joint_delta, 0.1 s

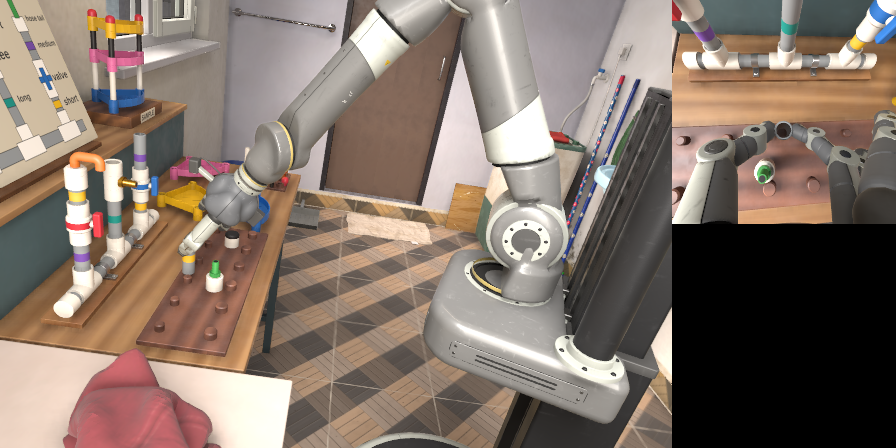R joints -1 21 8 125 30 -1 52, 641 102 79, 56 13 -82, 27 -96 4, 17, tips 0 -22 175, 30 118 163, 0 18 177, -30 112 167. Torso joints 646. Base. Camera 122 792 544, 29 -86 -42, -91 -38 15

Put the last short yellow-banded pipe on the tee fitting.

R432467424488490556496485t500527488i500492506m500462479r500499501 B500500500
